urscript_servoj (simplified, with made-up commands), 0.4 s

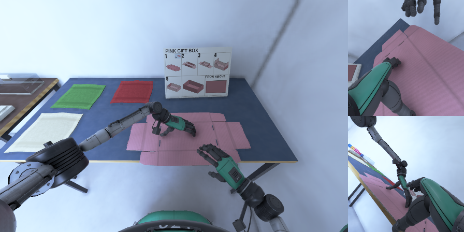R joints -39 13 4 119 116 -38 -109, 324 -127 60, 59 49 -64, 49 42 77, 96, tips 15 -12 123, 21 106 124, 4 106 125, -13 107 122, -28 104 102. L joints 51 18 -63 66 81 -59 -59, 490 -20 -2, 0 -2 -100, -1 100 -2, 96, tips 15 37 106, 21 -130 107, 4 -131 108, -13 -131 104, -31 -125 83. Torso joints 301. Base. Head 0 44. Camera 111 0 575, 67 0 -74, 0 -100 0
right: servoj([-0.6800, 0.2281, 0.0634, 2.0687, 2.0254, -0.6663, -1.9105])
right: rq_move(0)
right: set_thumb([0.015, -0.012, 0.123])
right: set_index([0.021, 0.106, 0.124])
right: set_middle([0.004, 0.106, 0.125])
right: set_ring([-0.013, 0.107, 0.122])
right: set_little([-0.028, 0.104, 0.102])
left: servoj([0.8826, 0.3065, -1.1048, 1.1514, 1.4079, -1.0281, -1.0343])
left: rq_move(0)
left: set_thumb([0.015, 0.037, 0.106])
left: set_index([0.021, -0.130, 0.107])
left: set_middle([0.004, -0.131, 0.108])
left: set_ring([-0.013, -0.131, 0.104])
left: set_little([-0.031, -0.125, 0.083])
set_torso([0.301])
set_base([0.000, 0.000, 0.0000])
set_head([0.0000, 0.7691])

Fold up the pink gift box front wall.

right: servoj([-0.6884, 0.1956, -0.0190, 2.0850, 1.9801, -0.6108, -1.9399])
left: servoj([0.8538, 0.4355, -1.0984, 1.2391, 1.4632, -1.0465, -1.0817])
left: set_thumb([0.016, 0.035, 0.107])
left: set_index([0.021, -0.129, 0.107])
left: set_middle([0.004, -0.126, 0.110])
left: set_ring([-0.012, -0.131, 0.104])
left: set_little([-0.031, -0.125, 0.084])
set_base([0.000, 0.000, -0.0001])
set_head([0.0028, 0.7673])
